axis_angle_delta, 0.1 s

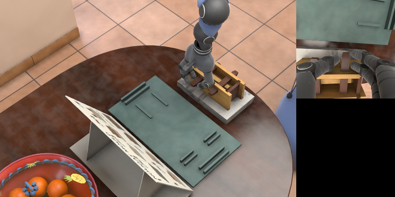R 780 -8 109, 5 -10 -99, 35 -93 11, 26, tips 0 -25 176, 15 24 178, -15 24 178. Camera 1318 983 1469, -21 -58 -79, -92 39 -5

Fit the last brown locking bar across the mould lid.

position: 1.2 0.5 0.0; gripper: 2.7; thumb: 0.0 0.0 0.0; index: 0.0 0.1 0.0; middle: 0.0 0.0 0.0
